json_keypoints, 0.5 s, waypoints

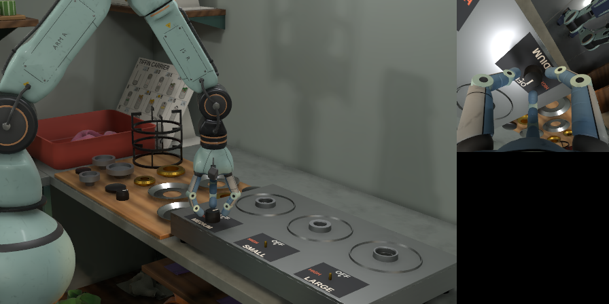R 322 -256 106, 1 2 -100, -12 99 2, 48, tips 0 -32 146, 28 16 147, -28 16 147. Base. Camera -824 -1141 673, 77 57 -29, 59 -80 1
{"arm": {"points": [321.1, -258.1, 226.1, 325.9, -289.5, 105.6, 317.6, -222.3, 106.7], "thumb": [0.0, -31.5, 146.4], "index": [27.5, 16.1, 146.6], "middle": [-27.8, 16.3, 146.6]}, "base": [0.0, 0.0, 0.000]}

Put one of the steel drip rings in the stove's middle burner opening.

{"arm": {"points": [366.7, -177.6, 249.5, 343.5, -244.0, 128.6, 388.9, -107.8, 130.3], "thumb": [0.0, -73.8, 146.6], "index": [63.8, 37.1, 146.9], "middle": [-63.9, 37.3, 146.8]}}
